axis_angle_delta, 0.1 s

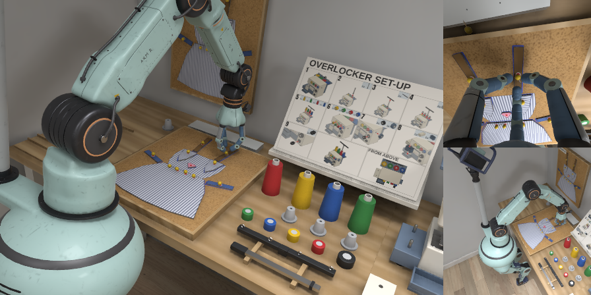R 496 -70 35, -1 1 -100, -63 -78 0, 18, tips 0 -17 147, 15 8 147, -15 8 147. Base. Camera -525 -574 668, 78 40 -49, 50 -86 9

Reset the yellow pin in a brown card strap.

position: 0.0 0.0 0.0; rotation: -0.01 0.00 -1.00 23.4; gripper: 1.9; index: 0.0 0.0 0.0; middle: 0.0 0.0 0.0
base: 0.0 0.0 0.0
